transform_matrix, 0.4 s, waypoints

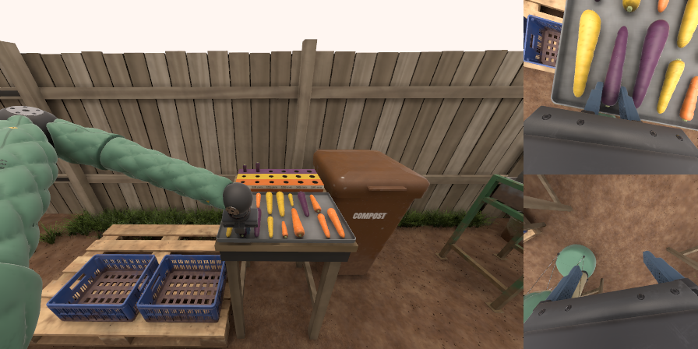R 426 -606 294, 0 0 -100, 0 -100 0, 110. L 594 185 23, 35 8 -94, 22 -98 0, 28. Base. Head 12 27. Camera 146 17 498, 87 19 -46, 21 -98 0
right matrix: 1.000 0.000 -0.002 0.426 0.000 -1.000 0.002 -0.606 -0.002 -0.002 -1.000 0.294; gripper: 0.110
left matrix: 0.913 0.217 0.346 0.594 0.203 -0.976 0.078 0.185 0.355 -0.001 -0.935 0.023; gripper: 0.028
base: 0.000 0.000 0.000
head: 0.213 0.473

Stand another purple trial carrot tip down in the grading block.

right matrix: 1.000 0.000 -0.002 0.425 0.000 -1.000 0.002 -0.606 -0.002 -0.002 -1.000 0.294
left matrix: 0.913 0.339 0.225 0.622 0.354 -0.935 -0.028 0.178 0.201 0.105 -0.974 0.076; gripper: 0.023
